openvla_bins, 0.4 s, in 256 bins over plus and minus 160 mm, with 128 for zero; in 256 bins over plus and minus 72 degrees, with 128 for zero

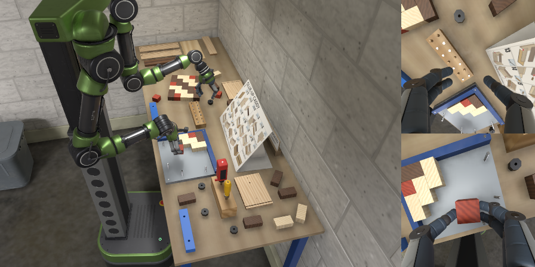R -109 71 1682, 25 70 67, 2 69 -72, 34, tips 0 -26 144, 12 26 146, -12 26 146. L 34 -214 1903, 1 72 69, 89 30 -33, 56, tips 0 37 146, 12 -36 146, -12 -36 146. Base. Camera 1345, 0 -72 -69

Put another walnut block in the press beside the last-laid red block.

133 131 127 128 128 128 39 128 128 128 128 128 128 128 128 128 133 131 127 128 128 128 114 128 128 128 128 128 128 128 128 128 195 106 144
